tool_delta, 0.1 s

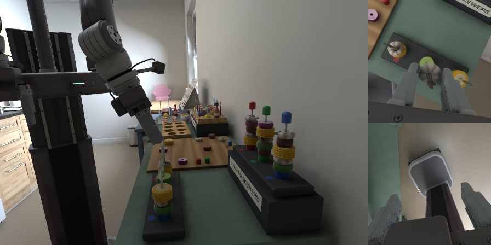R -424 87 450, 0 100 0, -94 0 -34, 94. L -77 132 451, 37 92 15, 34 1 -94, 36. Base. Camera 317, -1 23 97, 100 4 0

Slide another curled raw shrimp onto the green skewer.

R500500500500500500500 L511498507499500500497 B500500500
